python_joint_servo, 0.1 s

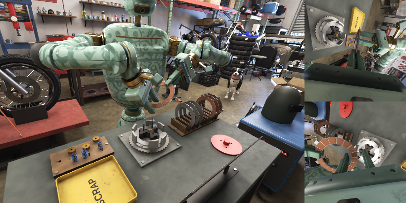R joints 94 37 -82 86 -90 89 -23, 519 -88 1060, -12 57 -81, 66 -57 -50, 40. L joints 87 40 -72 114 -104 57 69, 468 -5 1113, 18 -79 -58, 12 -57 81, 4. Torso joints 331. Base. Camera 951 -299 1304, -81 39 -43, 40 91 6
right.servo_j([1.638, 0.638, -1.424, 1.497, -1.576, 1.553, -0.408])
right.gripper.move(0.040)
left.servo_j([1.510, 0.695, -1.265, 1.997, -1.815, 0.995, 1.202])
left.gripper.move(0.004)
torso.move(0.331)
base.move(0.000, 0.000, 0.000)

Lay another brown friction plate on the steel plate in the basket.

right.servo_j([1.638, 0.637, -1.425, 1.494, -1.576, 1.553, -0.410])
right.gripper.move(0.000)
left.servo_j([1.510, 0.695, -1.264, 1.997, -1.814, 0.995, 1.202])
left.gripper.move(0.000)
